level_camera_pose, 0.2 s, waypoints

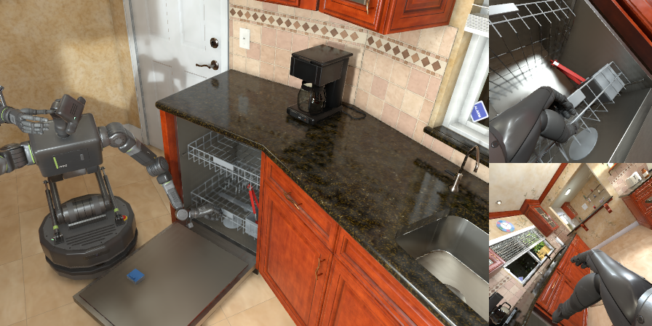R -728 687 1328, 96 10 26, 27 -13 -95, 96, tips 15 -12 123, 21 106 124, 4 106 125, -13 107 122, -28 104 102. L -119 1541 1740, 68 70 21, -67 72 -20, 14, tips 15 -32 124, 21 -61 125, 4 -62 125, -12 -61 121, -26 -63 109. Camera 1667, 1 55 83, 100 -2 0
R318672582596510526527487405096t500500500i500500500m500500500r500500500l500500500 L470885685568570521433572480014t500500500i500500500m500500500r500500500l500500500

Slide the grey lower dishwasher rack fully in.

L473885688568570521433571481014r499495502l492491501
